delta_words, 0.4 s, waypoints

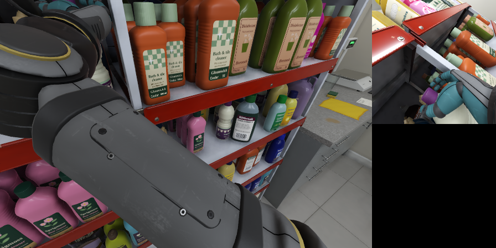R -188 -1 311, -76 -21 62, 63 3 78, 45, tips 13 11 104, 20 68 106, 5 68 105. Base. Head 23 36. Camera 1573, 0 59 80, 100 0 0

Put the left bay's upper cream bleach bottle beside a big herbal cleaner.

R left 3 up 2 away 4 ccw 1 close 6t500505500i500495500m500495500
